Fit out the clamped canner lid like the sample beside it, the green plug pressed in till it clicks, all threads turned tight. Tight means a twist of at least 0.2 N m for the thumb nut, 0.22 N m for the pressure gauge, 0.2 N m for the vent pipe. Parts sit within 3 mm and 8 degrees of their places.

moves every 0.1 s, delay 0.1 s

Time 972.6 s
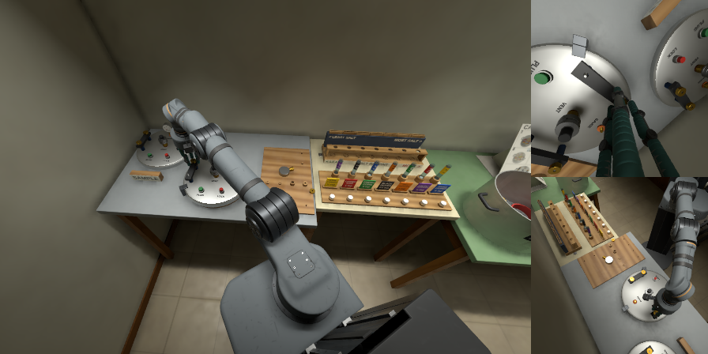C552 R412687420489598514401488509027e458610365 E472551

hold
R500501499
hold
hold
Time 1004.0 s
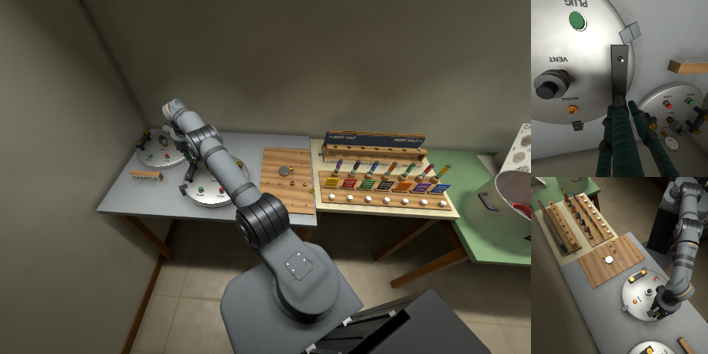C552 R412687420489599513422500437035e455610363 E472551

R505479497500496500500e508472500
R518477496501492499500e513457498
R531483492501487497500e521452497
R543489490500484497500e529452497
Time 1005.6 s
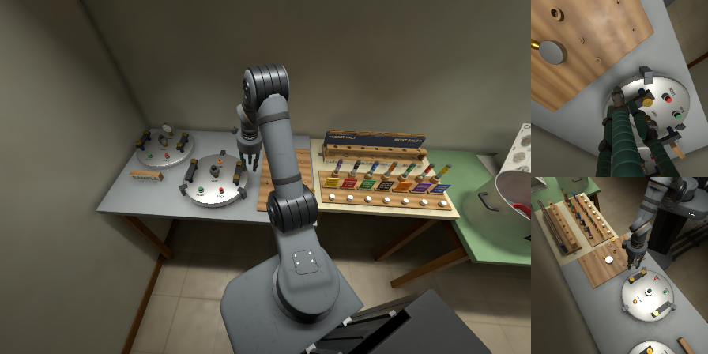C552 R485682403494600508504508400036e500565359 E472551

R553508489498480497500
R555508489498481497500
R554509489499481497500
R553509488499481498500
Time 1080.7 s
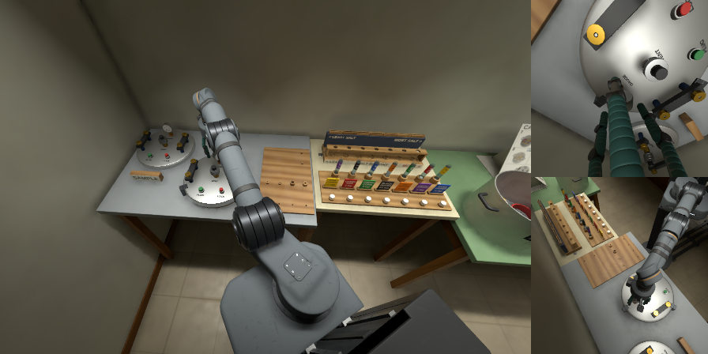C552 R441685430495599509517510402076e468607370 E472551

R499500500503442495500
R499499499503442495500
R500499500502442494500
R501500501502442494500
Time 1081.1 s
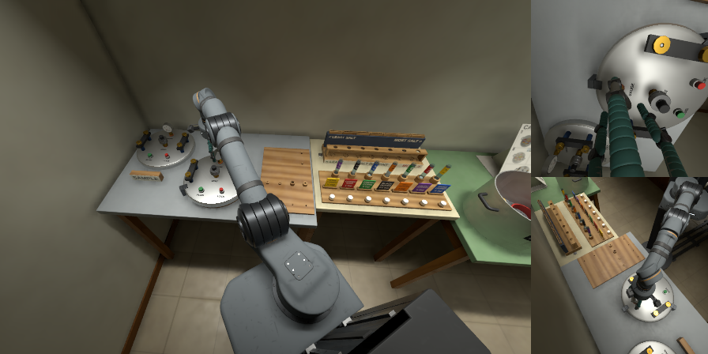C552 R441685430495599510580510441076e469603370 E472551

R501501501503442495500
R500500500503441495500
R500499499502441495500
R500500500502441494500
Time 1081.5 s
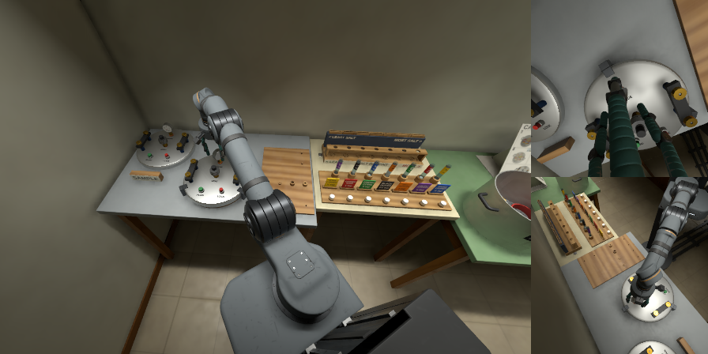C552 R441685430495599509594501534076e471602372 E472551

R501501501503442495500
R500500500503442495500
R500500499502442494500
R499500500502442494500
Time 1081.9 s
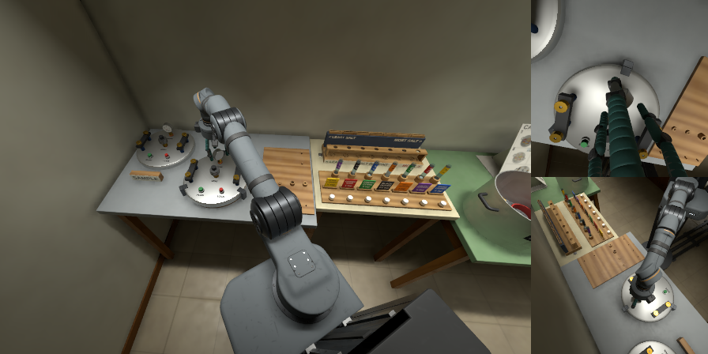C552 R441685430495599509535493593076e473602373 E472551

R500501500503442495500
R500500500503441495500
R501499498503442494500
R499500498502446494480
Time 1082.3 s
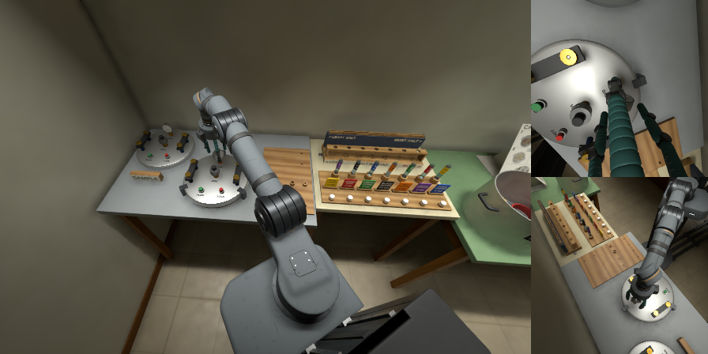C552 R441685430495599510451489587076e474602373 E472551

R496500502501466497500
R496500506500487499460
R498500504500498500460
R499500501
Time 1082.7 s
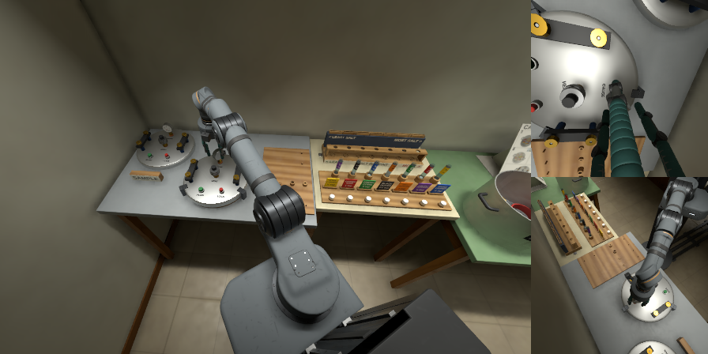C552 R440685431495599509426490567055e473607373 E472551

hold
hold
hold
hold
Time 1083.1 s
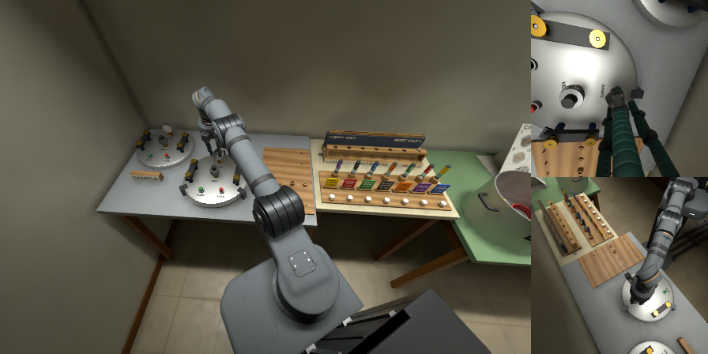C552 R440685431495599509427490567036e473607373 E472551

hold
R501500500500504500500
R501500501499523502500
R502500501498544505500
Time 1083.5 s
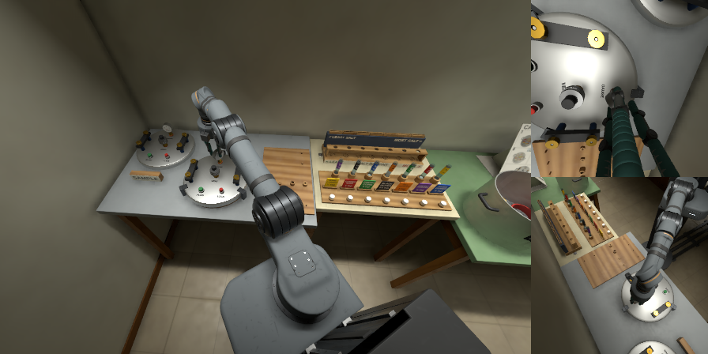C552 R440685431496599509431491571035e472607373 E472551

R503500501498555506500
R504501500497558507500
R504501500497557507500
R503501499497557506500
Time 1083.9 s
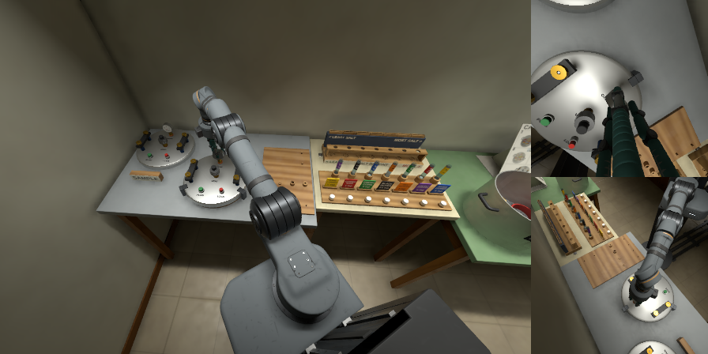C552 R441685432495599509503491600035e472607373 E472551

R503500498498557505500
R503500497498557505500
R502500497498556505500
R502500497497556505500
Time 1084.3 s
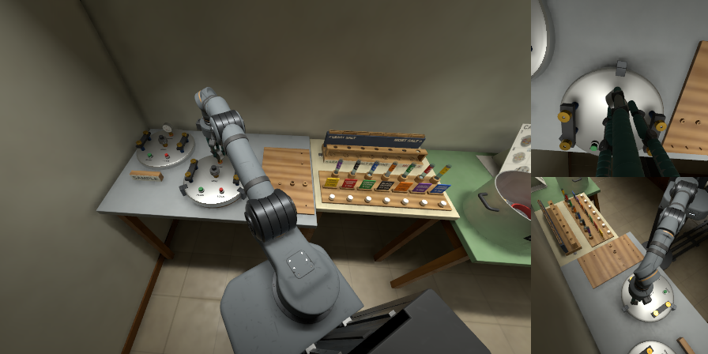C552 R442685431495599509582499557034e471603372 E472551

R501500496497556505500
R500500496497556505500
R500500496497556506500
R499500496497556506500e496504494
